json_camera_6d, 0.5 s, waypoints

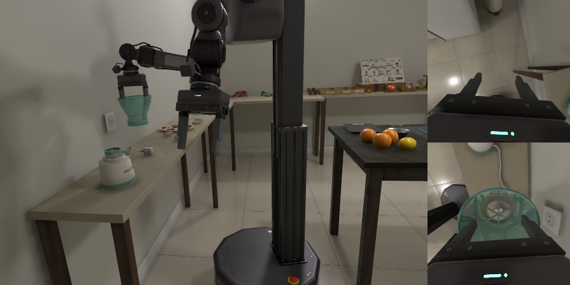R -338 -168 1193, 6 96 26, -96 -1 27, 100. L -34 7 614, -10 99 -4, -89 -8 45, 76. Base. Camera 383, -6 -96 -26
{"right": {"position": [-0.338, -0.168, 1.193], "rotation": [-0.261, 0.270, -0.927, -0.963, -0.009, 0.269], "gripper": 0.100}, "left": {"position": [-0.034, 0.007, 0.614], "rotation": [-0.448, -0.084, -0.890, -0.888, -0.075, 0.454], "gripper": 0.076}, "base": [0.000, 0.000, 0.000]}

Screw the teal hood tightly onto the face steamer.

{"right": {"position": [-0.337, -0.169, 1.192], "rotation": [-0.261, 0.274, -0.926, -0.963, -0.010, 0.269], "gripper": 0.105}, "left": {"position": [-0.034, 0.007, 0.614], "rotation": [-0.448, -0.083, -0.890, -0.888, -0.075, 0.454], "gripper": 0.076}, "base": [0.000, 0.000, 0.043]}
